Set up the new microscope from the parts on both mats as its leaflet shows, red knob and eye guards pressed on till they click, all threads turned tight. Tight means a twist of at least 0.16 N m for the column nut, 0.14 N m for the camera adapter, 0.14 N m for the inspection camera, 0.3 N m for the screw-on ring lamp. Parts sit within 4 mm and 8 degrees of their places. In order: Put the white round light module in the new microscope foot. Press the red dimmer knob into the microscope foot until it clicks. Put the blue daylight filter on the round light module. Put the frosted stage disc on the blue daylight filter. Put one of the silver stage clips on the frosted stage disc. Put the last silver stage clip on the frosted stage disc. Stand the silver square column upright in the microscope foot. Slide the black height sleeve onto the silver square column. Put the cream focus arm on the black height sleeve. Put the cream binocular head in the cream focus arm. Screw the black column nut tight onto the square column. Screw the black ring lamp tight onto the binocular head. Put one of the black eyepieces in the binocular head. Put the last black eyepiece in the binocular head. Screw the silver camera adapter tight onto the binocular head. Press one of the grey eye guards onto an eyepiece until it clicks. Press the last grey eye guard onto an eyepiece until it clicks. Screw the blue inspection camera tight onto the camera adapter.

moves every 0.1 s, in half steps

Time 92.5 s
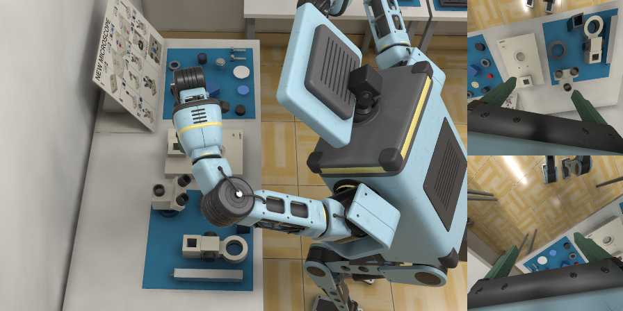C556 R554831558501600500459500409110e604797611 L473826484501600500459501409109e496791414

hold
R500496500e494506502 L500496500e496506501
R500484500e481518504 L502484499e489514505
R500472500e472518505 L502472499e488512508
R502462499e471510500 L500460500e489502512
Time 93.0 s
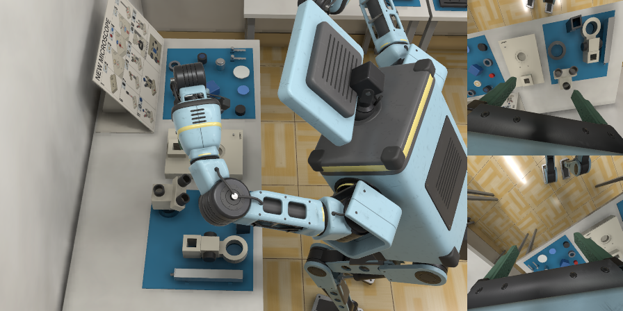C556 R554825558500600500459500409110e599800612 L473820484500600501459501409109e494792415

R502454499e472500497 L500452500e493492514
R500454500501500502500e478492496 L501454502e496486512
R500460500e485484496 L501460502e497482509
R500460500e492476496 L500460500e498478508
R500456500e497464495 L500456500e502472506
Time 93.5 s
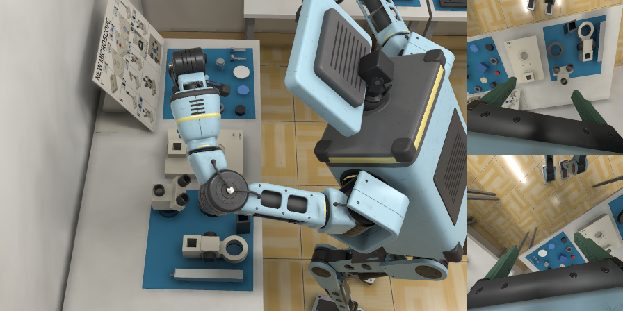C556 R554814558500600501459500409110e596796611 L473808484500600501459501409109e493788418

R500454500e502458496 L500454500501500502500e503464505
R500456500e505456497 L500456500e506460501
R500458500e505458497 L500458500e507458503
R500462500e505462497 L500462500e507462503
R500468500e503466498 L500466500e506466501
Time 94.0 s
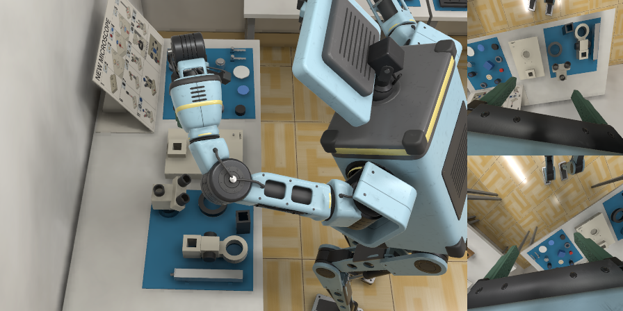C556 R554802558500600501459501409110e597785610 L473797484500600501459501409109e495778419

R500462500e503462498 L500462500e507462503
R500464500e505462497 L500466500e505462504
R500476500499500498500e508468497 L500478500499500498500e504468499
R497490499e507480500 L498492501e503480498
L497502502e499496503
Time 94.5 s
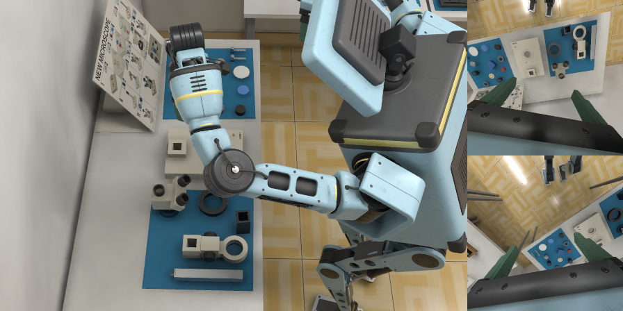C556 R554796558501600500459500409110e598776610 L473791484501600500459501409109e496769419

hold
hold
hold
hold
B501498502
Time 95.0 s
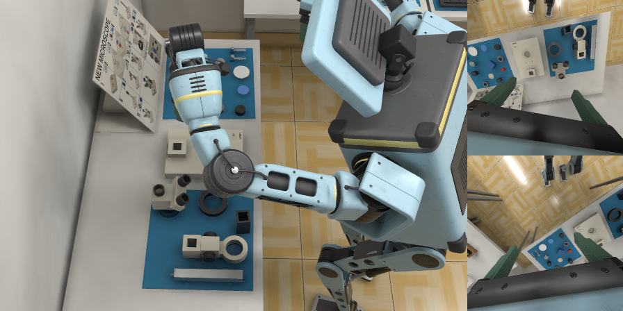C556 R554796558500600500459500409110e598776610 L473791484500600501459501409109e496769419

B504494507
R499500503 B508489514
L499500503 B513484521
B517479526
B520474532
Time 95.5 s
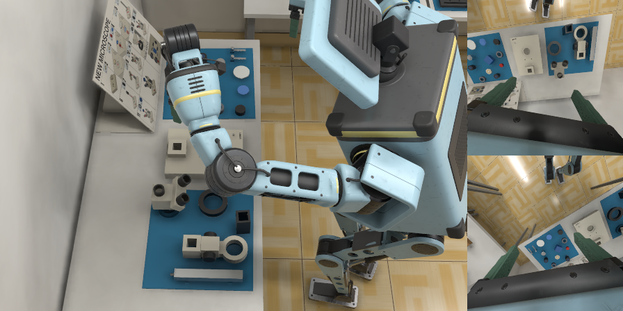C556 R545796563500600500465501406110e587776617 L470791484500600501466501406109e497769420

B522471536
B524468540
B525467542
B526466543
B527466543
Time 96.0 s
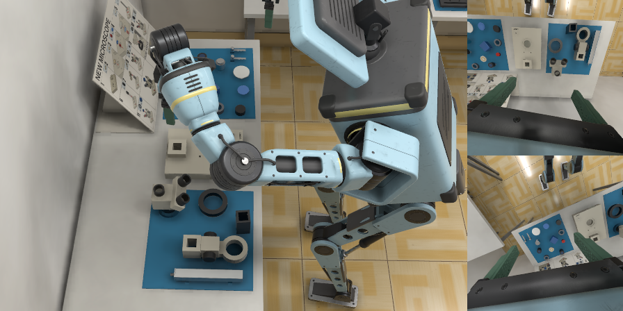C556 R522796574500600500482500402110e553776635 L462791482500600501483501401109e501769425

B526467542
B524469540
B522471536
B520475532
B516479527
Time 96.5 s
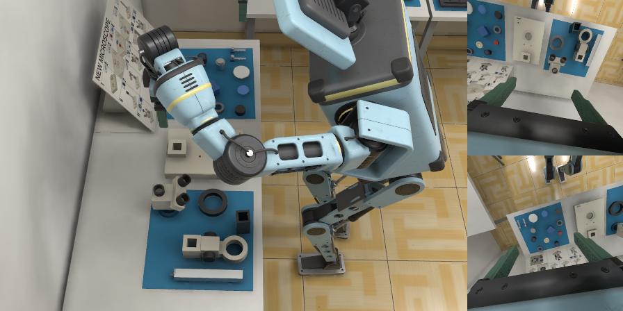C556 R505796579500600500495500400110e530776642 L457791481500600501495501400109e502769428

B512484521
B509488514
B505494507
hold
hold
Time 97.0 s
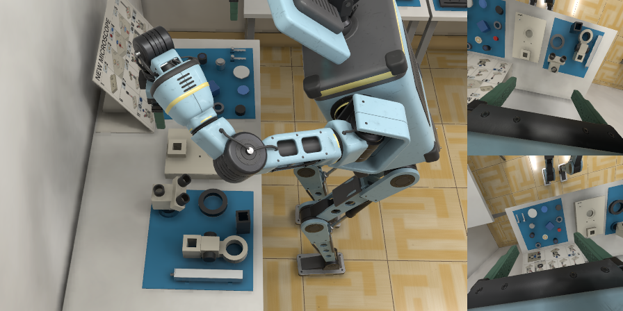C556 R500796580500600500498500400110e520776645 L455791480500600501499501400109e503769429

hold
hold
hold
hold
hold
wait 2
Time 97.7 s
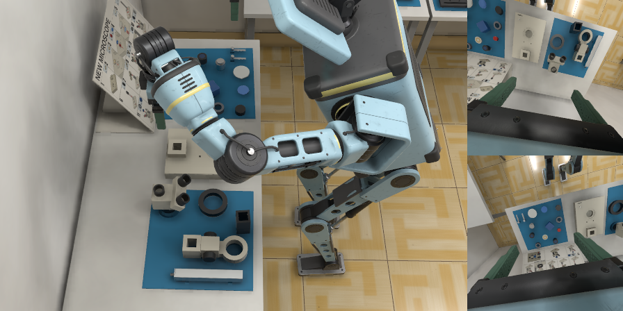C556 R500796579500600500498500400110e520776645 L456791480500600501499501400109e503769429

L496502501501500502500
L493502500501500504500
L488504501500500507500
L484506501500502510500
L477508501499502513500
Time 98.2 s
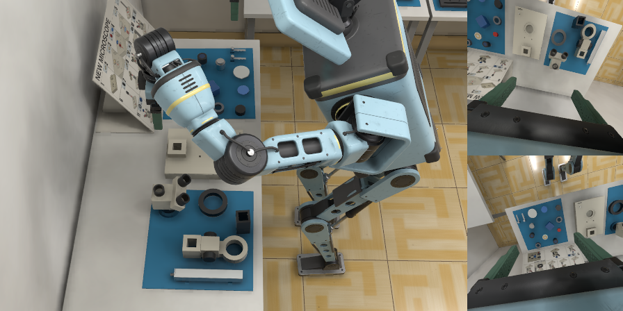C556 R500796579500600500498500400110e520776645 L453792480495600501498501400109e503770429

L472508502501502516500
L467508501502504521500e505498489
L462508501501506523500e507494488
L458506502500506524500
L453504503499508527500
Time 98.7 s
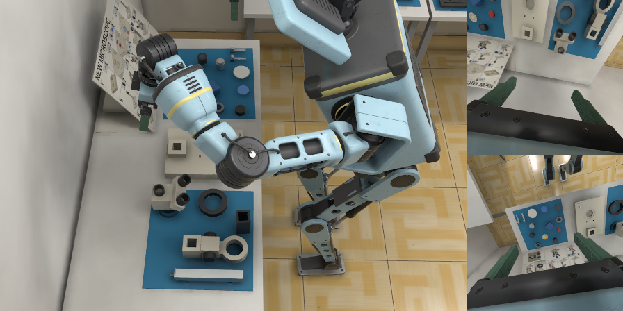C556 R500796579500600500498500400110e520776645 L443794481476597503494501400109e504770427

L451504502498510533500
L446498503498512536500e507502486
L446496503496516537500e507500486
L446490506495518539500e505502487
L446486510494520541500e509506482
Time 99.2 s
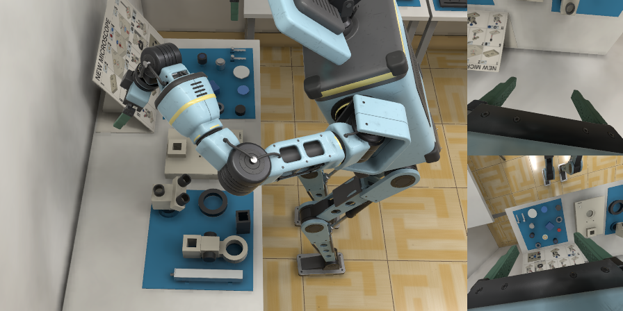C556 R500796579500600500498500400110e520776645 L429793482446584506481494402109e505772423

L449482510490524543500e508506483
L454476517488528547500e508506483
L461474521488530547500e508506483
L468470527485532546500e508510483
L474466530484534547500e509508482
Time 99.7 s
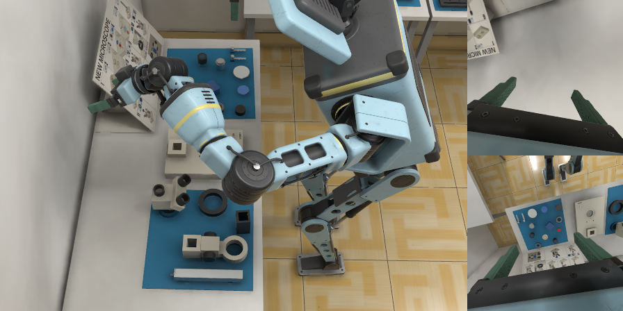C556 R500796579500600500498500400110e520776645 L417787488418555517463472411109e507773418

L482464534485536549500e511510478
L490456536488536549500e513510477
L496454534491536547500e509512482
L504450534493536546500e509514482
L512446528493536546500e511514478
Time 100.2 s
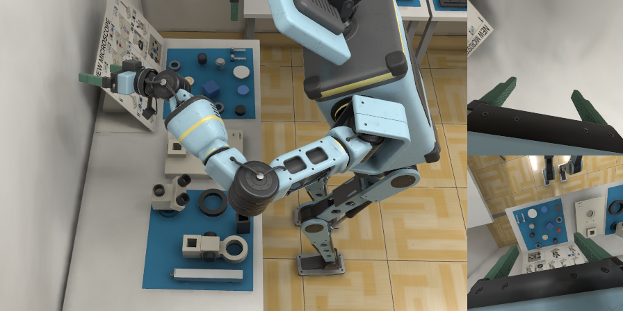C556 R500796579500600500498500400110e520776644 L415774497411517543455444430109e510776413

L520450525493536546500e509514482
L529458524493536543500e511512480
L536472524490536538500e511516480
Re499500498 L546478522485538539500e512518482
L552496520480540535500
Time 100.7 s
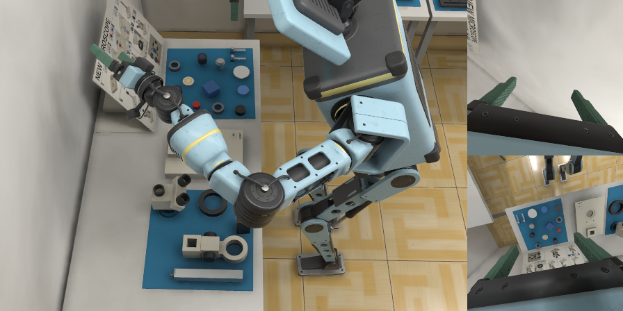C556 R500796579500600500498500400110e520776644 L424765504431490571462421452109e513780408

L557510517478540532500
L562530513474540530500e512518485
L566542508470540527500e512514485
L566556501465540524500e515514483
L565570492464538518500e515516483
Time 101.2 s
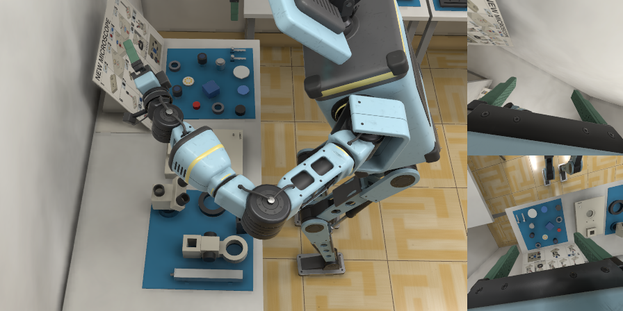C556 R500796579500600500498500400110e520776645 L442773506465497594475404488109e517783403

L561578483461536514500e513510487
L559586472457536512500e514510485
L556594462457534508500e513512487
L552598452455530504500e514514485
L548592443453528503500e514504488
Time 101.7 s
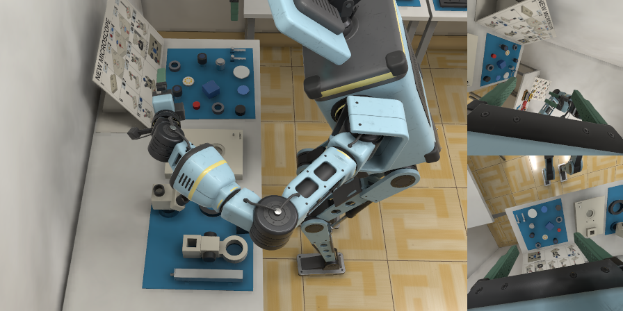C556 R500796579500600500498500400110e520776644 L458798497495534594489406533109e521787398

L544594434454526500500e512506489
L543590427454524497500e512508489
L540584420454522493500e510510490
L536574415456520492500e509508492
L534568411456516492500e513504491
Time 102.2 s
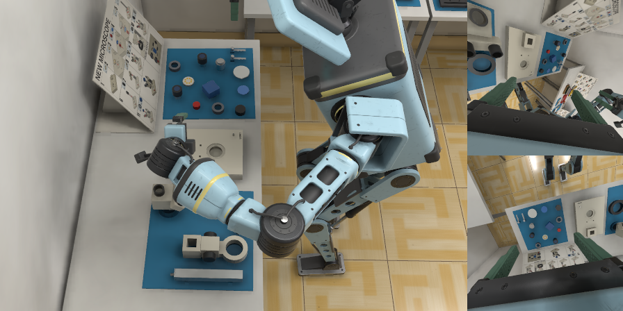C556 R500796579500600500498500400110e520777644 L469822475515570570498429571109e525789395

L533558410457514490500e513502491
L531550411459512489500e513500491
L531548414461510488500e509510492
L527530419463508489500e508504494
L526528422465506488500e508506494
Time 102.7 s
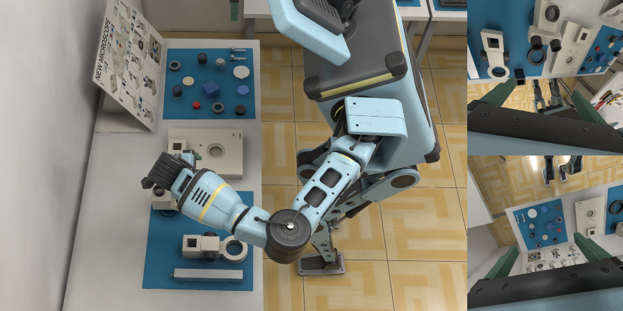C556 R500796579500600500498500400110e520776644 L478836451529588537502461592109e528791392

L523518427467504491500e507502495
L524518433470504489500e508506494
L520508440474504491500e505502497
L519508446477502491500
L516504453480500492500
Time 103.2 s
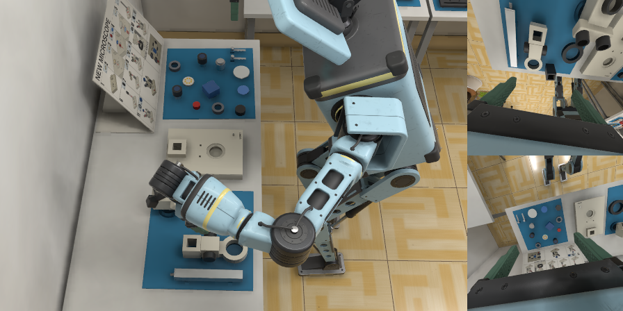C556 R500796579500600500498500400110e520776644 L483839432537592511503487599109e531792390

L515502461483500492500
L511500470486500493500
L509500477488500496500
L506500484492502498500
L505500489496502498500
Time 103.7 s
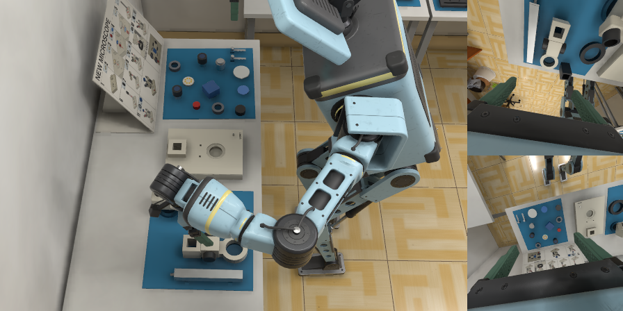C556 R500796579500600500498500400110e520776644 L486840424541591499503499600109e532791390

L502500496499500498500
hold
hold
R496494501e502492499 L499498498
R491494501500500500460e506486501 L497498495500500500460
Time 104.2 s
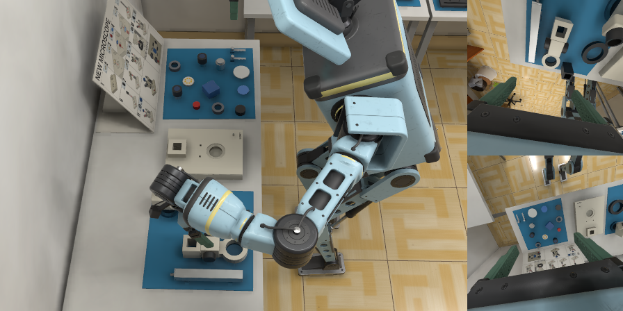C556 R499795580500600500498500400110e520776644 L486839423542591499503500600107e532791390

R481516504500500500460e512486507 L493518486500500500460
R468544507500500500460e517492515 L490546475499500498460
R458574509500500500464e520498518 L487574467499500498460
R452594511e514512517 L485592464500500500470
R453602513 L487600460
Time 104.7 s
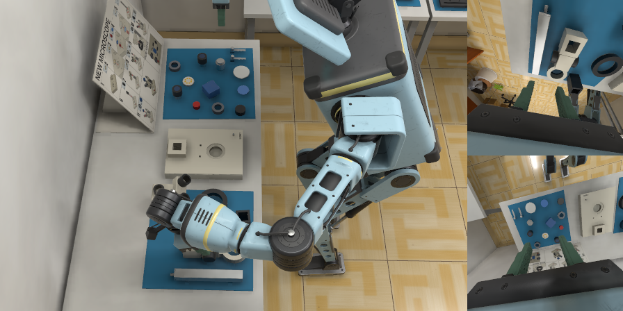C556 R489813582501600501499501400054e524775648 L483857416543590499503500600041e531796390

R452602511 L487598463498500501500
R452606511 L489596466
R453606510 L493586471
R456606510e491544497 L499562481
R456606510e491548494 L503538491e493508505
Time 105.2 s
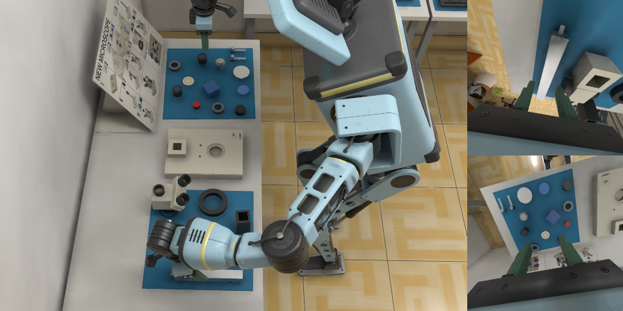C556 R477843585501600501499501400054e521788648 L481879408544590499503500600041e528805393

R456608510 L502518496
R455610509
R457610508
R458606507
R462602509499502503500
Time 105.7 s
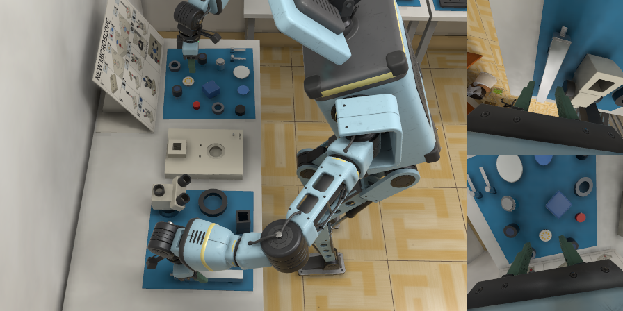C556 R465872588501600501499501400054e517802643 L482880408543590498503500600041e528805393

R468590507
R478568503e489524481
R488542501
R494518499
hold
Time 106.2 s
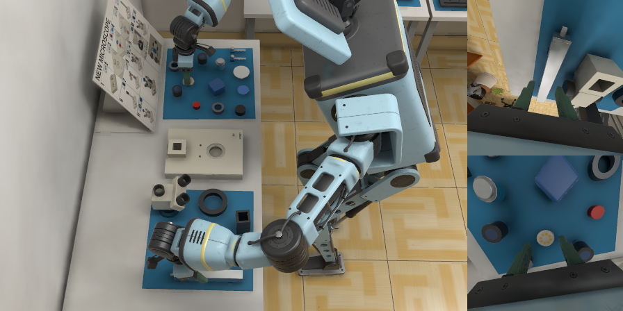C556 R461886589500600501498501400054e515809639 L482880408543590498503500600041e528804393

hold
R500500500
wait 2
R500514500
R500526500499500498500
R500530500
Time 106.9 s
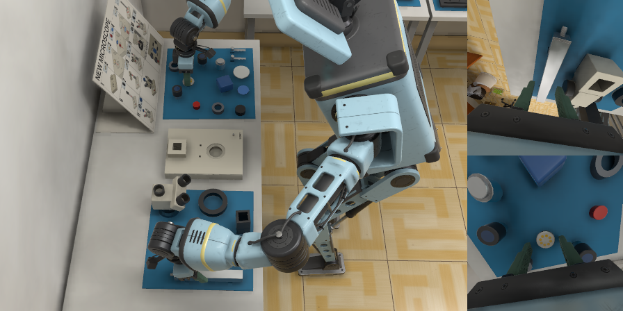C556 R462889589501600500498500400054e515810639 L482880408543590498503500600041e528804393

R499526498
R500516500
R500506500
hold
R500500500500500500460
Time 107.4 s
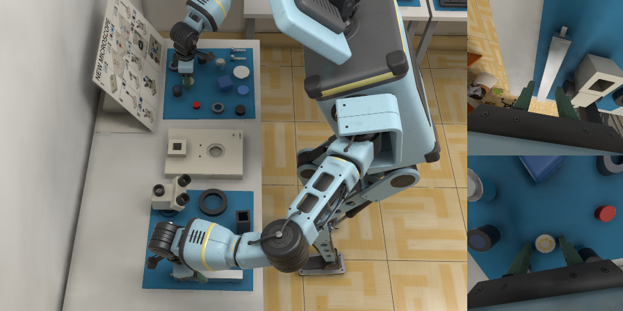C556 R461892589501600500498500400054e515812638 L481880408543590498503500600041e528804393

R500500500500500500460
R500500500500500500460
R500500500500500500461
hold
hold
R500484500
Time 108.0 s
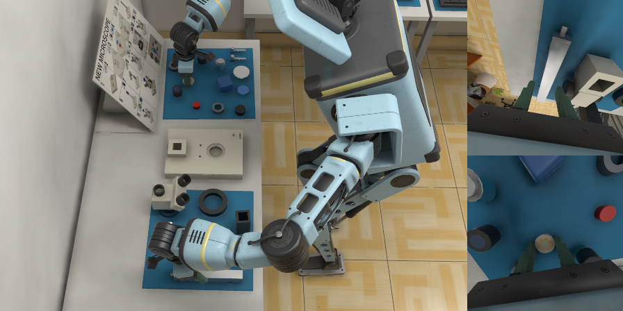C556 R461892589501600500498500400038e515812638 L481880408543590498503500600041e528804393

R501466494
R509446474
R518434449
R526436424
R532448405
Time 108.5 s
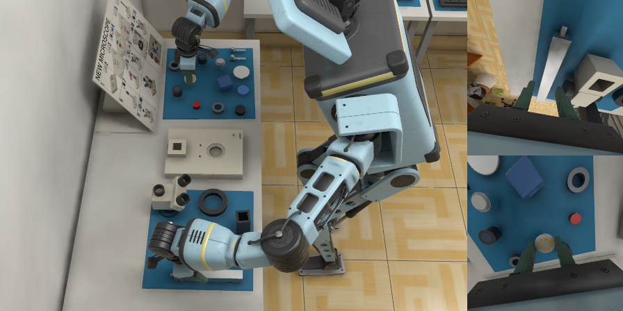C556 R465878579500600500498500400038e513807636 L482880408543590498503500600041e528804393

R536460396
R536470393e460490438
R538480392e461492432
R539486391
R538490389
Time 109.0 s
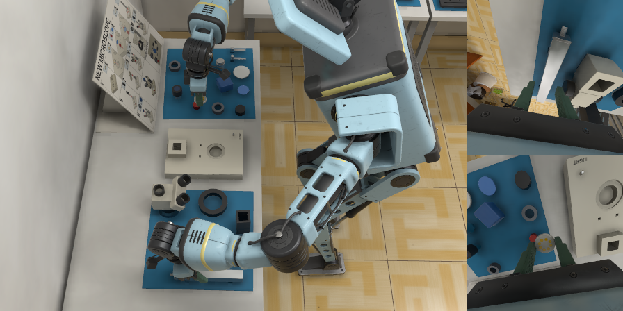C556 R474870549500600500498500400038e502805619 L482880408543590498503500600041e528804393

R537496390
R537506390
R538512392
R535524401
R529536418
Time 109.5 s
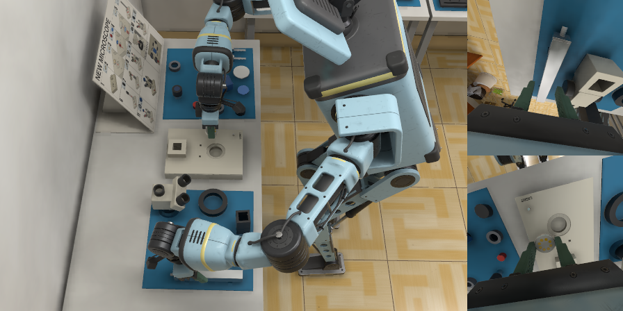C556 R484874517501600501498501400038e496810590 L482880408543590498503500600041e528804393

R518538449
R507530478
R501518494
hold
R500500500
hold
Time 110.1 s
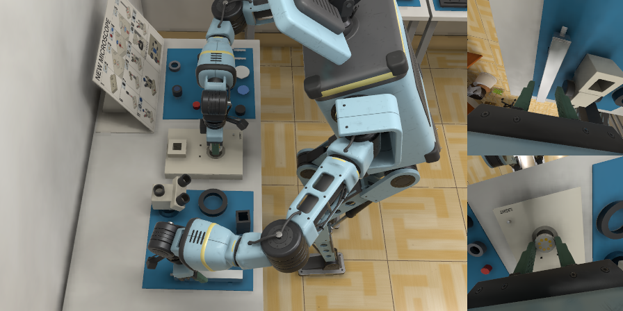C556 R486879512500600500498500400038e497813587 L481880408543590498503500600041e528804393

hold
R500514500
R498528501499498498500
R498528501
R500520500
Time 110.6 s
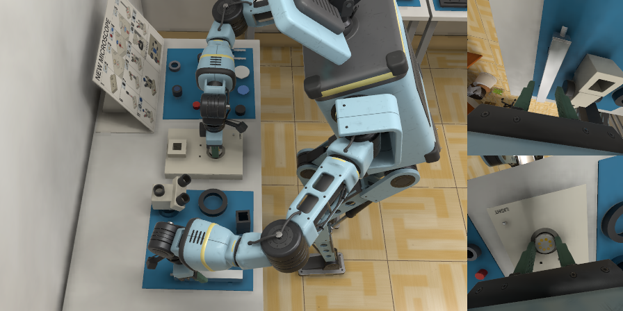C556 R486885512501600500499500400038e497816587 L481880408543590498503500600041e528804393

R500512500
R500504500
hold
hold
R500500500500500500510
hold
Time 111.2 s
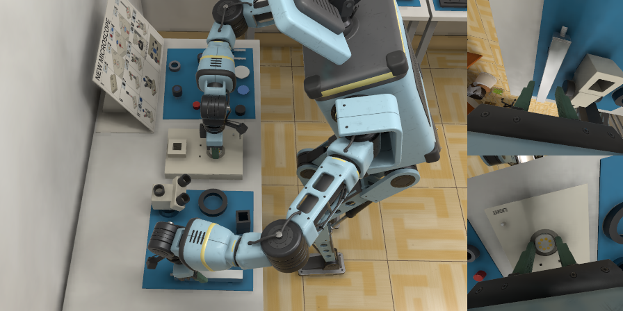C556 R486885512501600500499500400047e497816587 L482880408543590498503500600041e528804393

hold
hold
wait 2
R498488504
R496476515500500500490
R484472547
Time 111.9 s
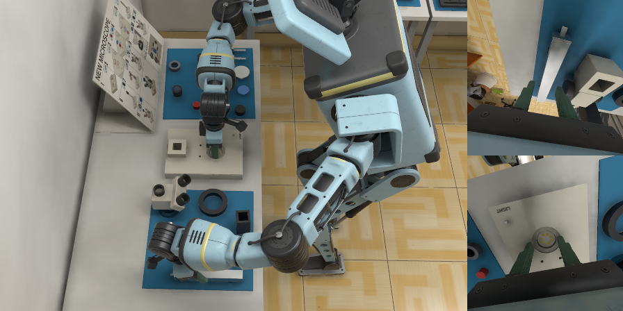C556 R485883513501600500499500400041e497814588 L481880408543590499503500600041e528804393

R472478580
R462488601
R459496610
R460500615503500501500
R460506615
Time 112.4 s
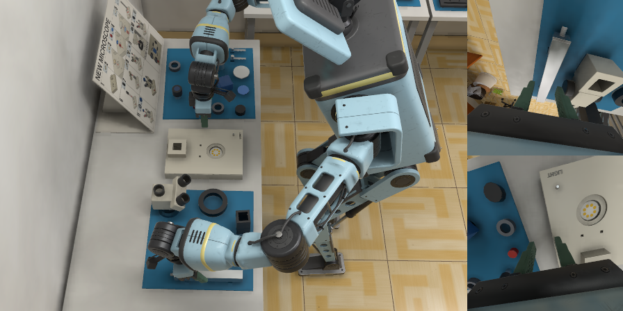C556 R476879541501600500499500400038e500810612 L481880408543590499503500600041e528804393

R462512608
R468516595500502500500
R477516562
R488516532501500502500
R495510511
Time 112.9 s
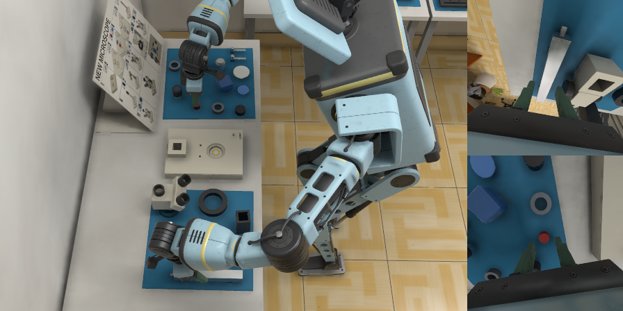C556 R469883562500600500498500400038e507810626 L482880408543590498503500600041e528804393

R499504503
hold
hold
hold
R500518500e497502495
R500536500
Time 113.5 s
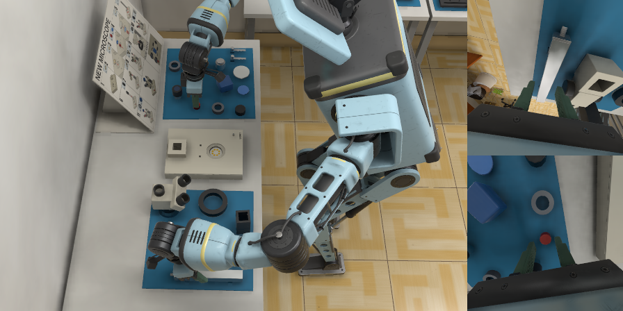C556 R469887562500600501498501400038e506811626 L482880408543590498503500600041e528805393

R500538500
R499532498
R500522500
hold
R500500500
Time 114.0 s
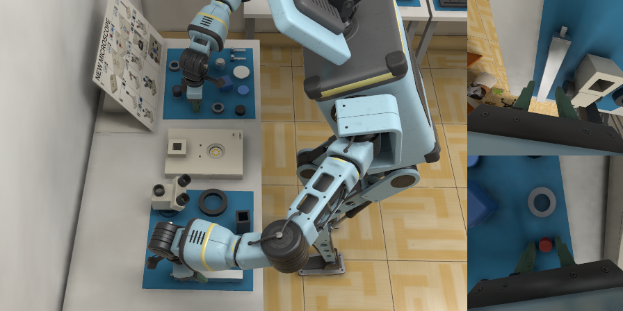C556 R469893562500600501498501400038e507814625 L481880408543590498503500600041e528805393

R502500499501500497462 L500500500
hold
R500500500500500500500
hold
hold
hold
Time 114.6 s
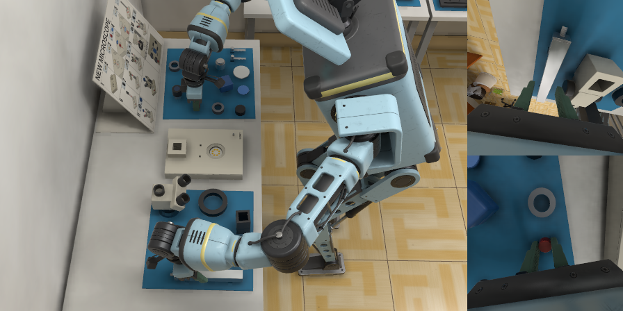C556 R469893562501600501498501400024e506814625 L481880408543590498503500600041e528805393

R502486499
R507472493
R524462471
R546458447
R563460428
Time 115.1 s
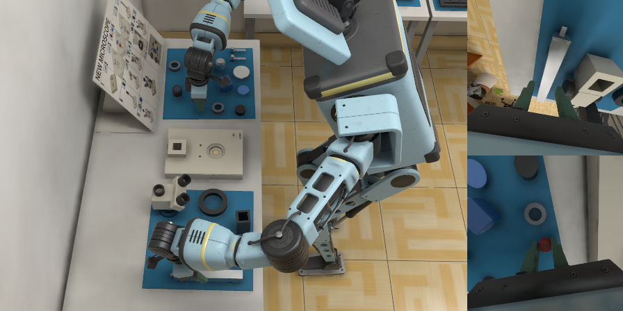C556 R475885556501600501498501400024e505811623 L481880408543590498503500600041e528805393

R571466420
R578472415
R578478415
R571484423
R560490435
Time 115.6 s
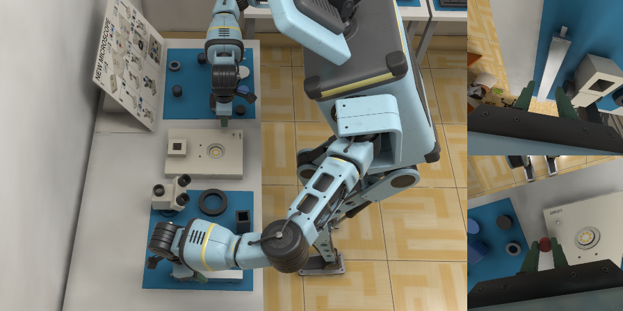C556 R496877531500600501498501400024e499812605 L481880408543590498503500600041e528805393

R540500456
R519508478
R507508493
hold
hold
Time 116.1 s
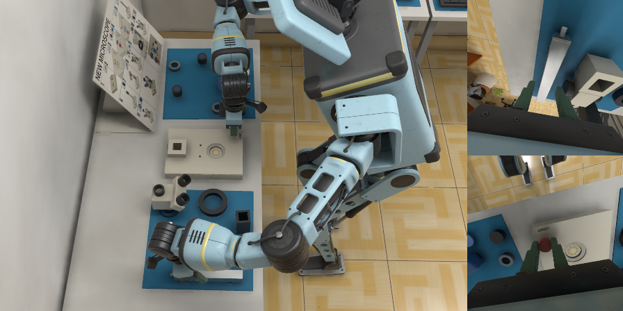C556 R500878527500600501498501400024e498814602 L481880408543590498503500600041e528805393

hold
hold
R500512500
R498522501501500497500
R500524500
R499518498
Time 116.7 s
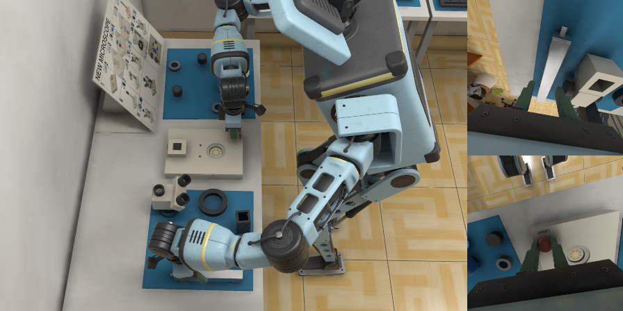C556 R500882527502600501498501400024e499816602 L481880408543590498503500600041e528805393

R499510498
hold
hold
R500504500
R500510500
R500512500
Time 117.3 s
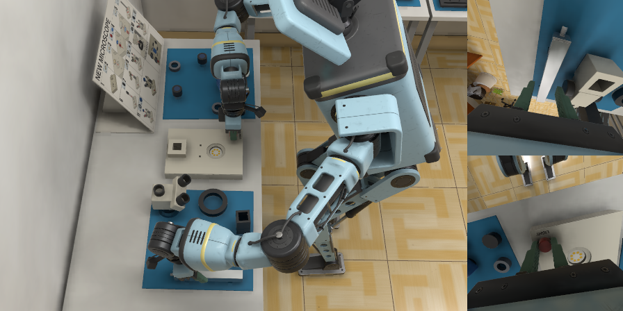C556 R500884526502600501498501400024e499817602 L481880408543590498503500600041e528805393

R500514500
R498518501
R498522501
R498522501
hold
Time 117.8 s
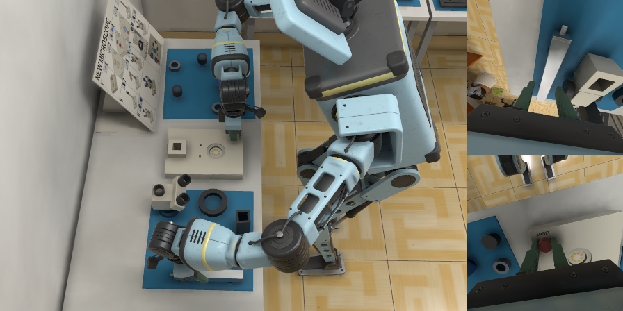C556 R500885526501600501498501400024e499817602 L482880408543590498503500600041e528805393

hold
hold
R500512500
R500506500
R500500500
R500494500
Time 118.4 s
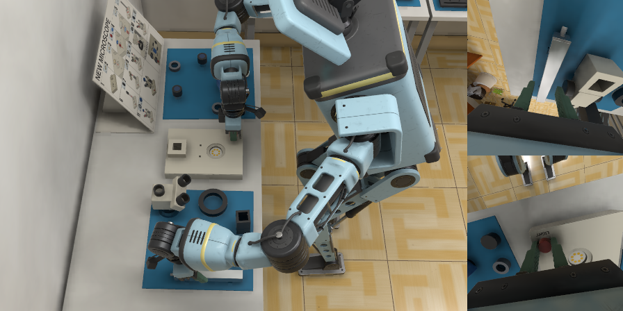C556 R500885526502600501498501400024e499817602 L481880408543590498503500600041e528805393

hold
hold
R500496500
R500500500500500500510
R500500500500500500509
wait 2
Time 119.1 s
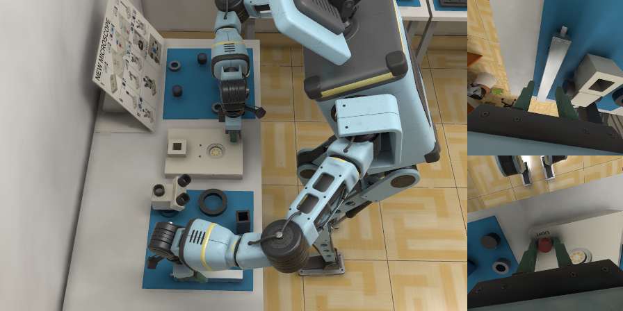C556 R500885526501600501498501400033e499817602 L481880408543590498503500600041e528805393

hold
hold
R500488500
R501474504500500500521
R502470521e497474521
R507472542
